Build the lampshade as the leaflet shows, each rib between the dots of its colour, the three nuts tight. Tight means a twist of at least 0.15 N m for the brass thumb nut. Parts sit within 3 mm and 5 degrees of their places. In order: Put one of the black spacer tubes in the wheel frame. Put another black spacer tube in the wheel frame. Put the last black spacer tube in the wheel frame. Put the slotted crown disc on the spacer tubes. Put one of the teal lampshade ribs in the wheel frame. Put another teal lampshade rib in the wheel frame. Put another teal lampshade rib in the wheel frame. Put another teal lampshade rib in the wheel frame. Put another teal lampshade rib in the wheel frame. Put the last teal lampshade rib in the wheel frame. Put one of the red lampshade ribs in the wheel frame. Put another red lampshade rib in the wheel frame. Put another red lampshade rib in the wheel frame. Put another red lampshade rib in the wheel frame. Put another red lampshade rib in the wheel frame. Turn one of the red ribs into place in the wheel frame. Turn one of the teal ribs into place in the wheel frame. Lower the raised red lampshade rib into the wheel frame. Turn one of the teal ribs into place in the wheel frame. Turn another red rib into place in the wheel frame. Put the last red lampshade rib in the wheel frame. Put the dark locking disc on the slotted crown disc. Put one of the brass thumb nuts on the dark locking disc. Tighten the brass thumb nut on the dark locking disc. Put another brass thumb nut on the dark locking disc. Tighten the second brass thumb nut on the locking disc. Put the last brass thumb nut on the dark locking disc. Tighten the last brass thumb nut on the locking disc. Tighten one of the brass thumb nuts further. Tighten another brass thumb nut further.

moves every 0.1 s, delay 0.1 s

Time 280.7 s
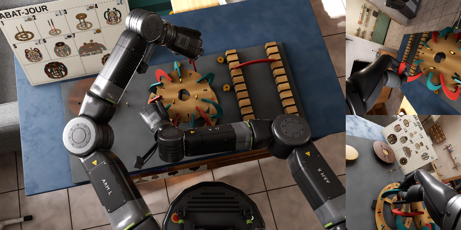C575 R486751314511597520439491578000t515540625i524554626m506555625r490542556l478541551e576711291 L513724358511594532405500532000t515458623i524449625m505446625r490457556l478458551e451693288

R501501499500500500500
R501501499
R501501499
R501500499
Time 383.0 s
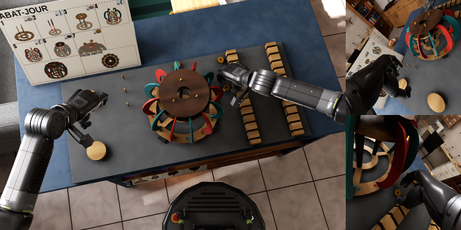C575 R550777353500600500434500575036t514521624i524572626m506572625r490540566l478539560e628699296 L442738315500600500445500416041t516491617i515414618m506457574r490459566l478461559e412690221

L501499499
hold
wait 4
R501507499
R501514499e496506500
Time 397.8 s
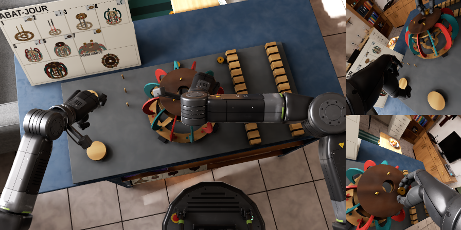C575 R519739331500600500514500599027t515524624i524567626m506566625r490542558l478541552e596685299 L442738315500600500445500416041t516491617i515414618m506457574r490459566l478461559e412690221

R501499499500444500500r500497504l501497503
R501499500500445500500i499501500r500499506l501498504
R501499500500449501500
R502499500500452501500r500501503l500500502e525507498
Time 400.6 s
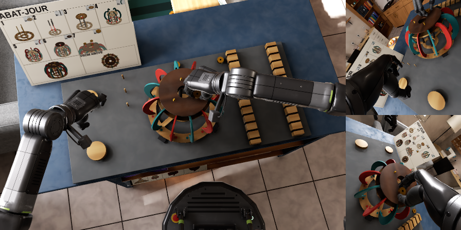C575 R519739331500600500423500564017t514530624i524561625m506564625r490542558l478541552e616682298 L441738315500600500445500416041t516491617i515414618m506457574r490459566l478461559e412691221

R501499500500547500500e478517503
R501499500500552500500
R501499499501556500500
R501499499501556500500
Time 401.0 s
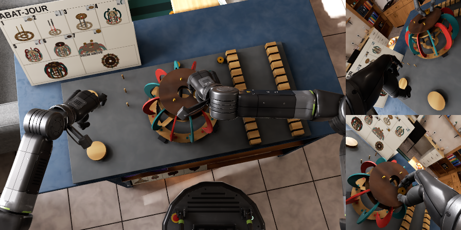C575 R519739331499600500484500599017t515530624i525561625m506563625r490542558l478541552e603686299 L442738315500600500445500416041t516491617i515414618m506457574r490459566l478461559e412690221

R502499499500556500500e447502495
R502499499499556500500t502506499r500501499e444499491
R502498499500555499500
R501498499500554499500e446505483
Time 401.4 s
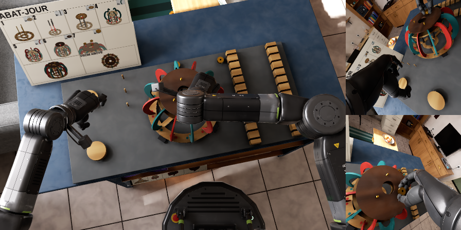C575 R519739331499600500560500580017t515529624i524561625m506563625r490542557l478541552e583687296 L442738315500600500445500416041t516491617i515414618m506457574r490459566l478461559e412691221

R501499498500540500500
R501499498500518500500m500497499
R502499498500504500500t500502499i499498499m500498499
Rt500499500i500500499m500500499
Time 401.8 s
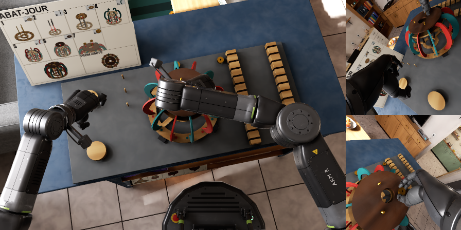C575 R519739331500600500585500553017t516530624i525561625m506563625r490542557l478541552e573688293 L442738315500600500445500416041t516491617i515414618m506457574r490459566l478461559e412690221

R501499499500484500500t500499500i500501500m500501500
R501499499500462500500t500498500i500502500m500502500
R502499499501448500500t500497500i500502500m500502500e543489514
R502499499500445500500t500496500i500504500m500504500
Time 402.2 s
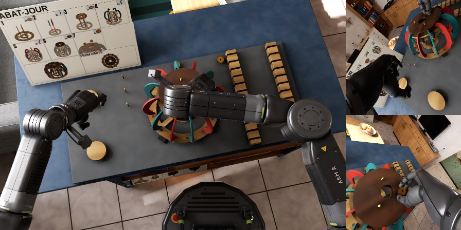C575 R519739331500600501554500584022t516527624i525564625m506565625r490542557l478541552e584686297 L442738315500600500445500416041t516491617i515414618m506457574r490459566l478461559e412690221

R501499499500444500500t500497500i500504500m500503500e551502509
R501499499500445500500t500499500i500504500r500500502l500500502
R501499499500444500500m500501500r500500503l500500503
R501499500499444501500i499501500r500500504l500500503
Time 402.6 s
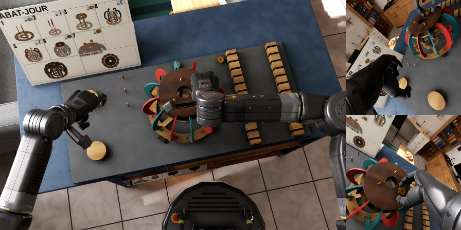C575 R519739331501600500476500597028t516525624i525568625m506568625r490542559l478541554e605687299 L442738315500600500445500416041t516491617i515414618m506457574r490459566l478461559e412690221

R501499500500448501500r500498506l501498503
R501499500500453501500r500498504l501498503
R501499500500455501500r500498503l500499503
R501498501499457501500r500500502
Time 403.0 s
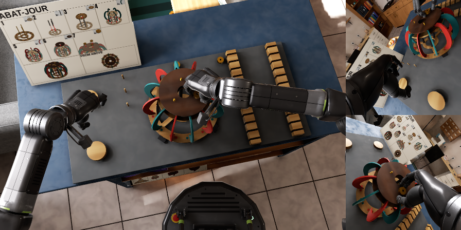C575 R519739331501600501418500558029t516525624i524569625m506569625r490540565l479539558e616691299 L442738315500600500445500416041t516491617i515414618m506457574r490459566l478461559e412690221

R501499501499457501500l500500502
R501499500500457501500
R501500499500456500500
R501499499500454500500t499503500i500497500m500497500
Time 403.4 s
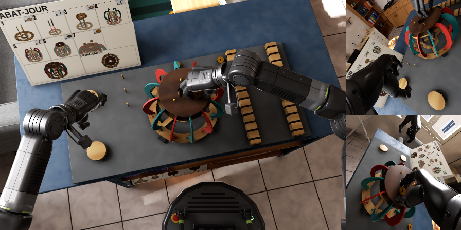C575 R520739331500600500400500499029t516525624i524569625m506569625r490541566l479539560e612697299 L442738315500600500445500416041t516491617i515414618m506457574r490459566l478461559e412690221

R500499499500450500500t499505500i500496500m500496500
R501499499500452500500i500496500m500496500e449488500
R500498498500469501500t500504500i500495500m500496500
R501498500501488500500t500499500i500496500m500496500
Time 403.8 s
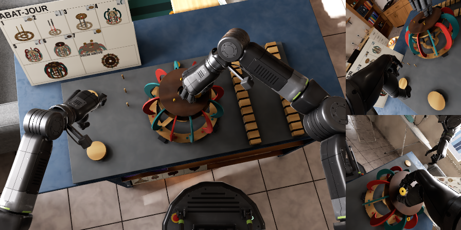C575 R519739331500600500418499442021t515528625i524564625m506564625r490541566l479539560e596696299 L441738315500600500445500416041t516491617i515414618m506457574r490459566l478461559e412690221

R502499499i500495500m500496500
Ri500497500m500498500
R502499500500505500500t500506499i500499499m500499499r500500499l500500499
R502500500500525500500t501510498i499498499m500497499r500500497l501500497e529496503
